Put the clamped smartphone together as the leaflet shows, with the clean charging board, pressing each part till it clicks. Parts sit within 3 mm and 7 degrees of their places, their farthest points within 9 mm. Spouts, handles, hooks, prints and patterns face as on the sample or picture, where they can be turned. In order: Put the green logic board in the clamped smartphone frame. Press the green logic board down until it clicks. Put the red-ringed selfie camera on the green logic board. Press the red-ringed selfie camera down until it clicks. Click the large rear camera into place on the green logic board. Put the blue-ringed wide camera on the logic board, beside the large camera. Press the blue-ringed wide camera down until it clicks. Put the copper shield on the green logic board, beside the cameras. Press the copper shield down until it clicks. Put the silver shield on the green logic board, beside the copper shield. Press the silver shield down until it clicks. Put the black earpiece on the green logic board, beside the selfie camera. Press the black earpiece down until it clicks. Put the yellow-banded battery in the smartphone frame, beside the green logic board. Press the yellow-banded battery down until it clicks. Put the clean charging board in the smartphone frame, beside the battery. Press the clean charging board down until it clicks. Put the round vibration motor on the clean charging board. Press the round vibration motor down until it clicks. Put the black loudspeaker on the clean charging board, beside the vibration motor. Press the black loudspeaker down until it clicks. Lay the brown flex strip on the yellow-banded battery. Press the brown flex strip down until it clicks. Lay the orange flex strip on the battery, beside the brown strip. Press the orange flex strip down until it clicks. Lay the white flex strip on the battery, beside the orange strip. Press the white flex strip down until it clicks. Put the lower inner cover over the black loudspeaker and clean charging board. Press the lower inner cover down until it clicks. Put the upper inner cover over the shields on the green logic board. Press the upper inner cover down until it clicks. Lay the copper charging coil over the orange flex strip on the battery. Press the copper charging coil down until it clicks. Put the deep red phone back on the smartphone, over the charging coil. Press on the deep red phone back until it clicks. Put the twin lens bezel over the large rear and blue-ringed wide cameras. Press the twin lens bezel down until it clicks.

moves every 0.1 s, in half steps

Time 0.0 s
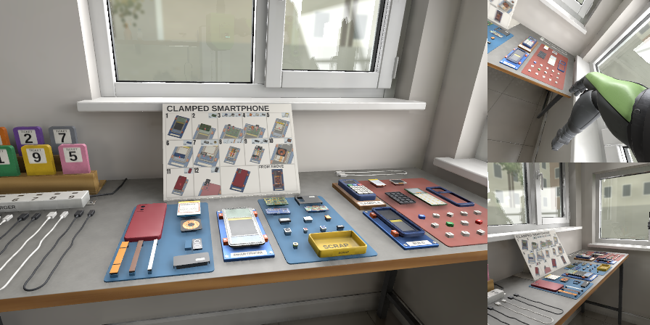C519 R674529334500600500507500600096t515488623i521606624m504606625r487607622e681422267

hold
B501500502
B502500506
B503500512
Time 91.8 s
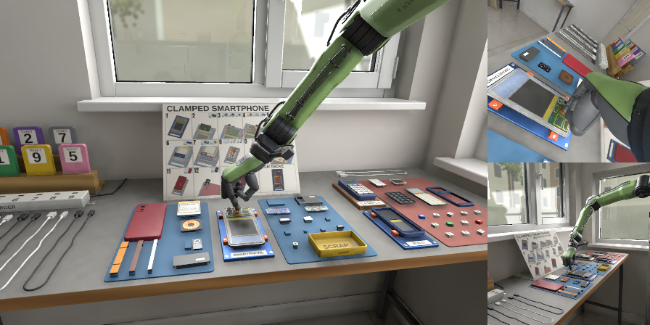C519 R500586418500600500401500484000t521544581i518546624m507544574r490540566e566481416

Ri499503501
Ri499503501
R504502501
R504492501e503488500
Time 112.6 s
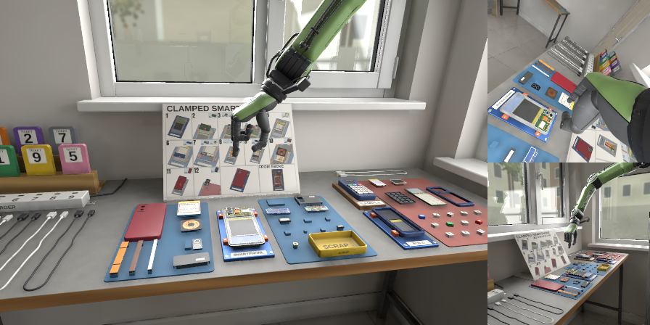C519 R505549419500600500401500484029t517522621i515587628m506544574r490540567e570442416

Rt498468503
Rt499485498
hold
Rt500504501i500498501
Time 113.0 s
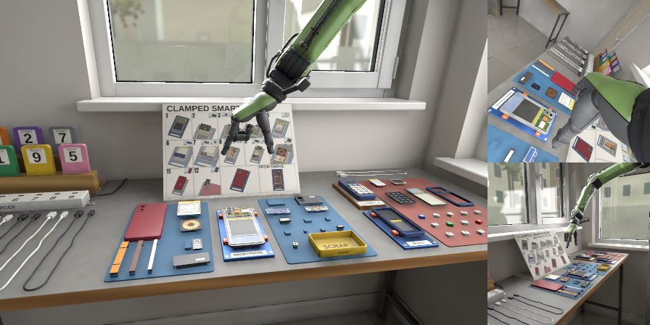C519 R505549419500600500401500484071t515489623i515605624m506544574r490540567e570442416

R510508497t500514501i500489502
R525518493t500515499i500489501
R540530490499500502500t500511496i500488498
R551538488t500508491i500489491
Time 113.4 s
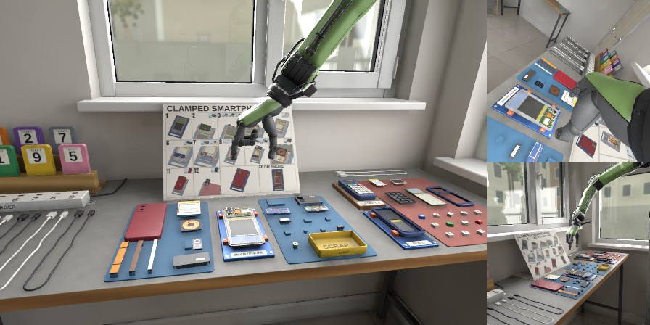C519 R510553418499600500401499484048t515505623i515592625m506544574r490540567e575446414

R557542487499500502500t501511484i501486482
R558542486500498503500t501510486i501489485
R558542486t501511491i501490492
R557540487499500502500t501510497i501490499
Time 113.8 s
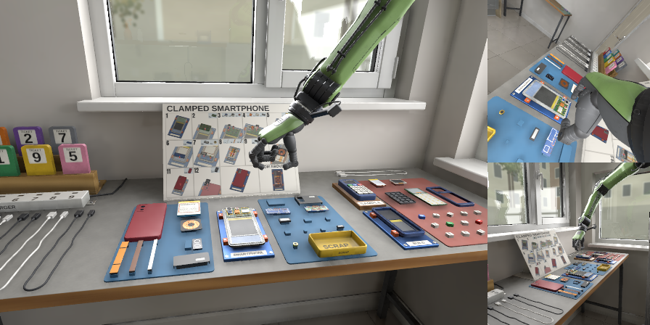C519 R523562415497600500401497484027t516518607i516575608m506544574r490540567e585454410

R558538486498500503500t501510499i501492500
R561538485t500501499i500499499m500500499r500500499
R561538485t499495500i500498500m501500500
R561536485500500503500t500502500i500496500
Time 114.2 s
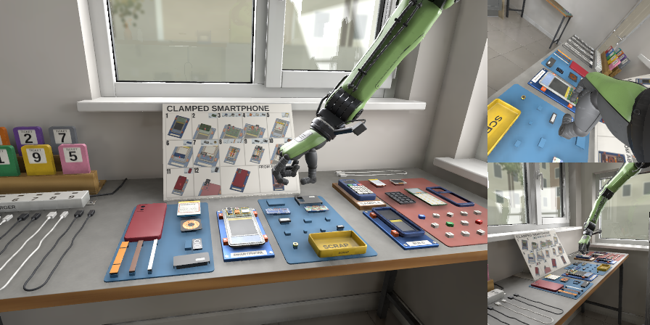C519 R534569413496600499401496483017t517524606i517569607m506544574r490540566e594461404

R561536485t500499500i500499500
R561534485500500503500i500498500
R564530485t500503500i500498500
R564528485499498502500m499500500
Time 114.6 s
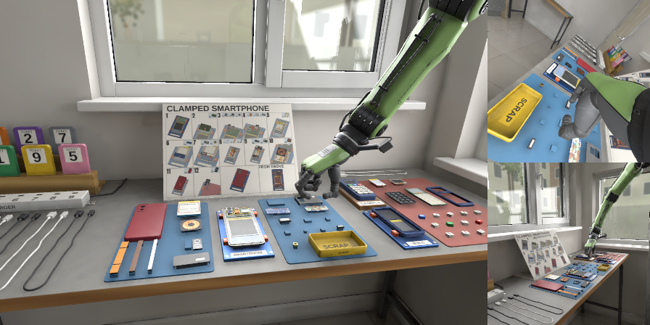C519 R549578409494600499402494483016t517524606i517566608m507543574r490540566e600467397

R561526485i500499500
R555522486499500502500t501500500i500499500
R544516488499500502500t500502499i500497499m500500499r500500499
R533510492t500499500i500499500m501500500r500500501
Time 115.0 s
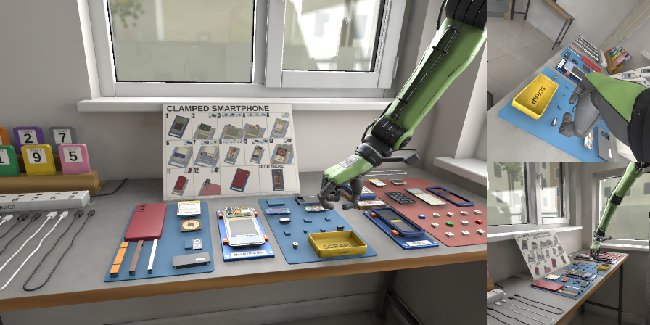C519 R560583406492600499402492483012t517527606i518564608m506543574r490540565e605471391

R518506496t500502499i500498499m500500499r499500500
R507502498500500500500t500501500i500501500m500500501r500500501
hold
R500498500t500501501
hold
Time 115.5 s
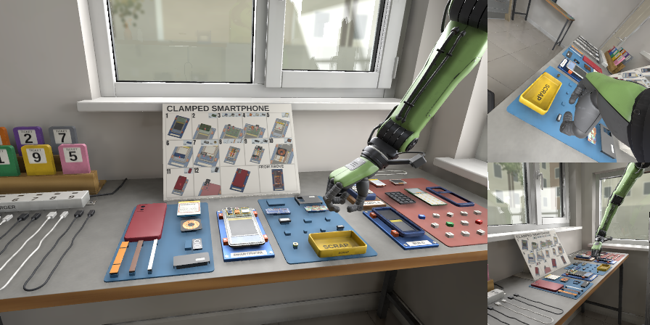C519 R563583406492600498402491483010t517529606i518564607m506543574r490540566e605472390

hold
R500504500
R500514500e500516500
R500530500e500532500
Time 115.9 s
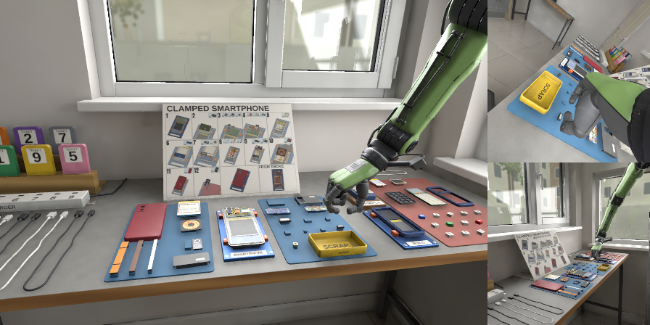C519 R563585406491600499402491483009t517529607i518564607m506543574r490540566e605473390

R500544500e498544499
R499546502e498546499
R500538500e500538503
R500520500e500522503
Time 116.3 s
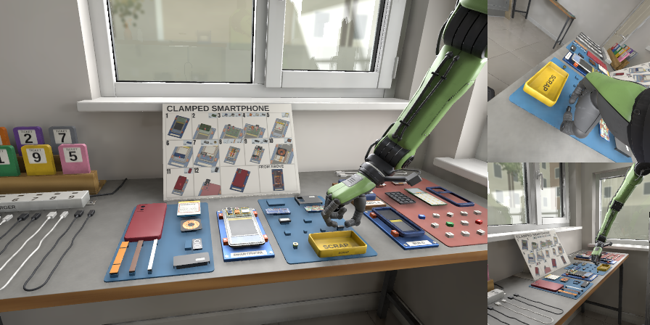C519 R563594406492600498402491483009t517529607i518564607m506543574r490540566e605482390

hold
hold
hold
hold
Rt500505500i500496501
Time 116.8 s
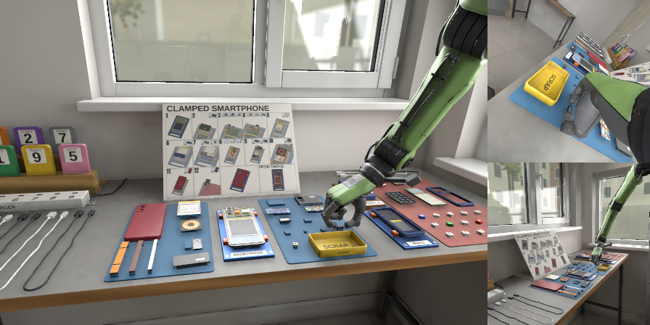C519 R563594406492600498402491483009t517529607i518564607m506543574r490540566e605483390

hold
Ri500495500
Rt500501500i500498500
Rt501500499i501497498m500500499r500500499
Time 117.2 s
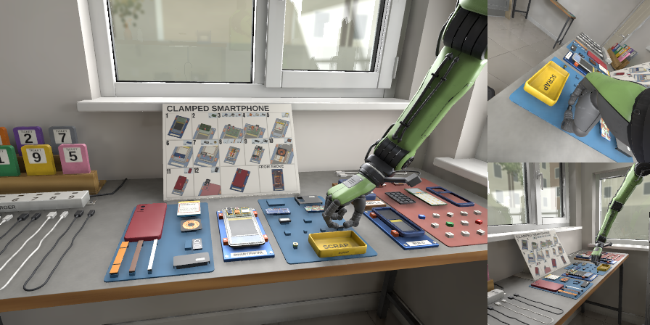C519 R563594406492600498402491483004t517533607i518561609m506543574r490540566e605483390

Rt501501498i501496497m500500497r500500497
hold
Rt500504498i500495499m500500497r500500497
Rm500500497r500500497
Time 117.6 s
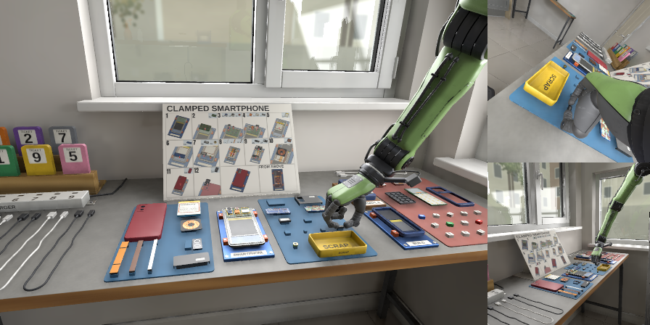C519 R563594406492600498402491483005t518532606i518560608m506543571r490541563e605483390

Ri501495498m500500497
Rt500505498m500500497r500500497
R500498500
R500490500498498499500m500500497r500500497
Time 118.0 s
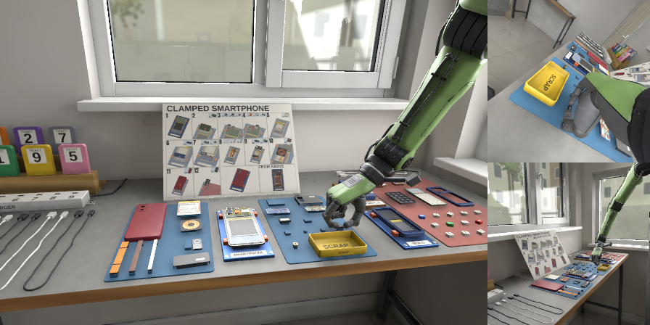C519 R563594406492600498402492483004t518532607i518560608m506543567r491541559e605483390

R494482501497496498500
R478480506m500500497r499501498
R456482512
R434478518
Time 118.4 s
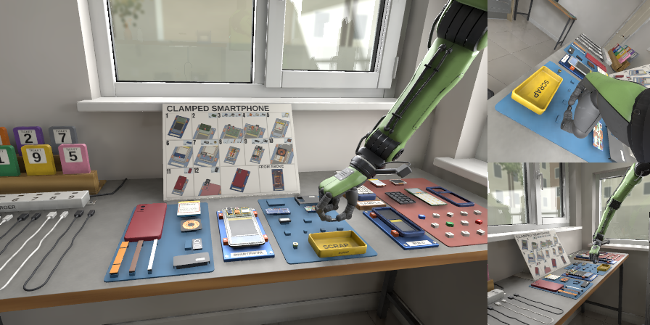C519 R558590407493600497402492481005t518532607i518560608m506543564r490541557e604479394

R419472522m500501499r500501499
R415468524
R416466523502502501500
R416464523
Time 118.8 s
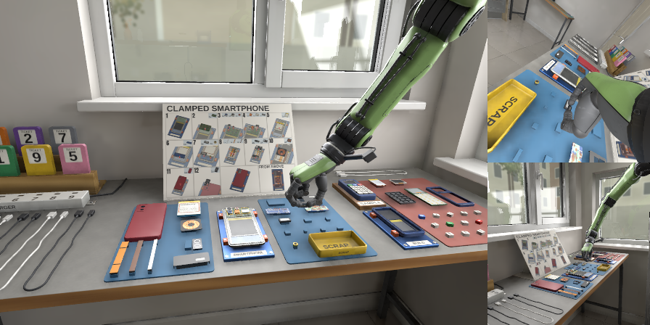C519 R538583413492600497402492482005t518532607i518560608m506544563r490542556e596475401

R417460521
R419458522500500503500
R422456522
R422454522502500501500
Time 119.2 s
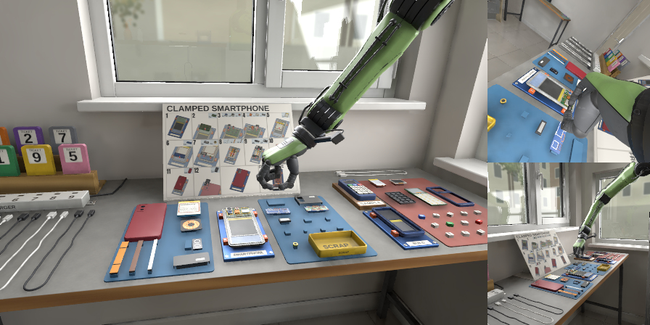C519 R521573417491600498402491482005t518532607i518560608m506544563r490542556e586469407

R426452520
R431452519
R443456517
R456466512
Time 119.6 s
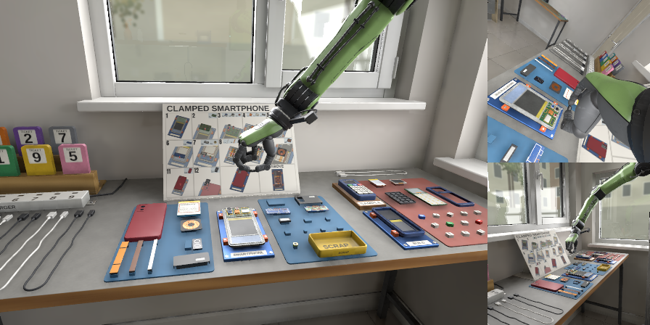C519 R508564421491600498402491482005t518532607i518560608m506544563r490542556e577461412

R470478507
R485488504
R494496501
hold
hold
